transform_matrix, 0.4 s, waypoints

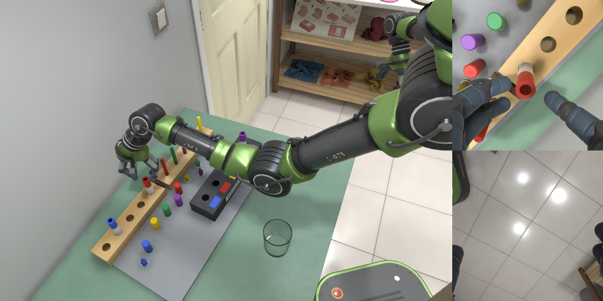R 660 -185 82, 0 0 -100, 100 0 0, 126, tips 0 -75 146, 12 74 147, -12 74 147. L 444 760 137, 0 1 -100, 11 99 1, 33, tips 0 25 146, 12 -24 147, -12 -24 147. Base. Camera -204 572 935, 64 -8 -76, -20 -98 -8
right matrix: 0.000 1.000 -0.003 0.660 1.000 0.000 -0.001 -0.185 -0.001 -0.003 -1.000 0.082; gripper: 0.126; thumb: 0.000 -0.075 0.146; index: 0.012 0.074 0.147; middle: -0.012 0.074 0.147
left matrix: -0.994 0.106 0.000 0.444 0.106 0.994 0.011 0.760 0.001 0.011 -1.000 0.137; gripper: 0.033; thumb: 0.000 0.025 0.146; index: 0.012 -0.024 0.147; middle: -0.012 -0.024 0.147
base: 0.000 0.000 0.000

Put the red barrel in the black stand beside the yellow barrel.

right matrix: 0.000 1.000 -0.003 0.660 1.000 0.000 -0.001 -0.186 -0.001 -0.003 -1.000 0.082
left matrix: -0.994 0.106 0.002 0.444 0.106 0.994 0.015 0.761 0.000 0.016 -1.000 0.120; gripper: 0.032; thumb: 0.000 0.025 0.145; index: 0.012 -0.025 0.147; middle: -0.012 -0.025 0.147
